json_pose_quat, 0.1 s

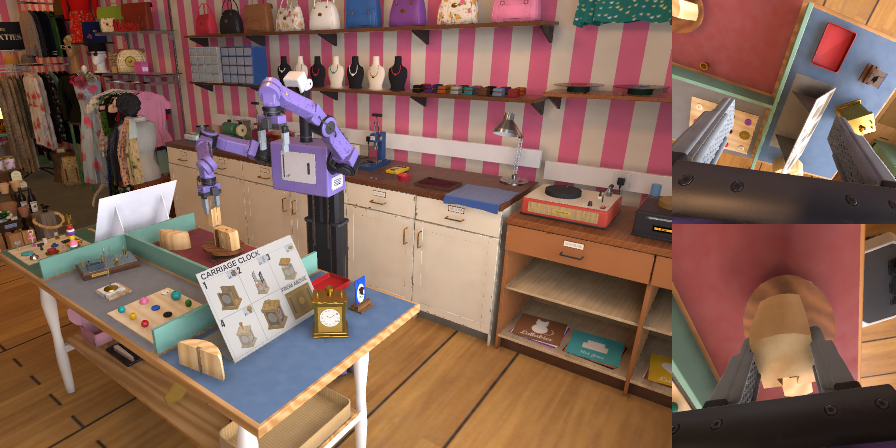R 471 -257 221, -1 -1 -100, -99 16 0, 48. L 568 205 567, 0 0 -100, 0 100 0, 94. Base. Camera 2023 1344 934, -80 -48 -35, -51 86 -2
{"right": {"position": [0.471, -0.257, 0.221], "rotation": [0.004, 0.647, -0.762, 0.000], "gripper": 0.048}, "left": {"position": [0.568, 0.205, 0.567], "rotation": [0.000, 0.000, 1.000, 0.000], "gripper": 0.094}, "base": [0.000, 0.000, 0.000]}

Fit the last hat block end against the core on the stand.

{"right": {"position": [0.471, -0.257, 0.216], "gripper": 0.038}}
